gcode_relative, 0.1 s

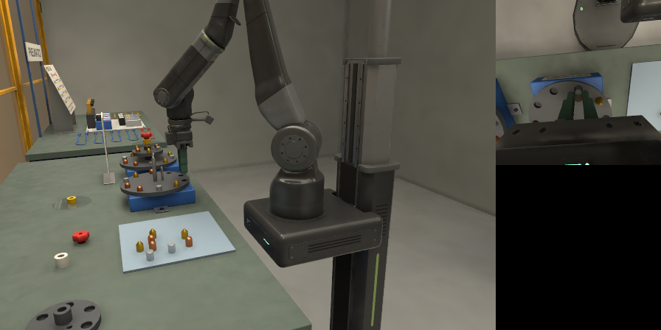R 311 -260 98, 0 0 -100, 0 100 0, 14. Base. Camera 503 847 417, -33 -90 -27, -94 34 -2

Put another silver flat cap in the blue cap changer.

G91 G1 X-0.5 Y-0.1 Z-2.2 A0.0 B0.0 C0.0 S7.5
